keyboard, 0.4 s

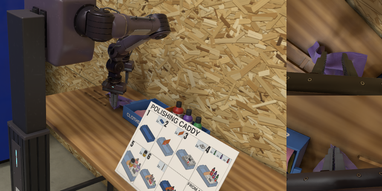R -80 798 1743, 3 100 7, -93 0 37, 2. L -51 747 1941, 3 99 13, 96 1 -26, 34. Base. Camera 846, 3 39 92, 100 -8 0

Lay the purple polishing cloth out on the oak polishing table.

R> s2 i4 e2 l1 x1 L> d36 f18 s26 i2 e2
